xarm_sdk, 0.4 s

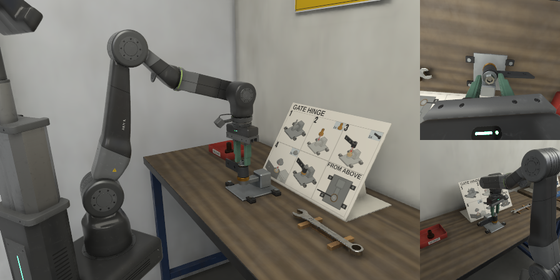R 394 -318 120, 0 0 -100, 41 91 0, 37. Base. Camera -560 -762 507, 82 49 -29, 50 -87 -5
arm.set_servo_cartesian([393.7, -318.0, 120.1, 179.8, 0.1, 155.8])
arm.set_gripper_position(287)
base.move(0.0, 0.0, 0.0)

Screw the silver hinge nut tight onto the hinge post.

arm.set_servo_cartesian([393.9, -317.8, 119.9, 179.9, 0.1, 207.1])
base.move(-0.2, -0.1, 0.0)
